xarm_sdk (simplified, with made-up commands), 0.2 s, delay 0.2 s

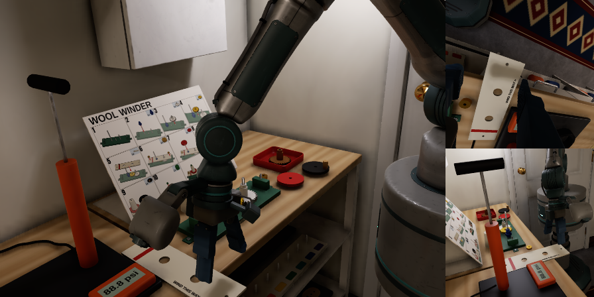R 281 528 69, -1 21 -98, -14 97 21, 90. Base. Camera -129 870 517, 66 -65 -37, -71 -70 -6
arm.set_servo_cartesian([281.3, 528.1, 68.5, 167.6, 1.1, -172.3])
arm.set_gripper_position(849)
base.move(0.0, 0.0, 0.0)

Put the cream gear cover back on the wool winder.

arm.set_servo_cartesian([292.7, 546.5, 39.1, 166.8, 0.2, -176.3])
arm.set_gripper_position(850)
base.move(0.2, 0.0, 0.0)
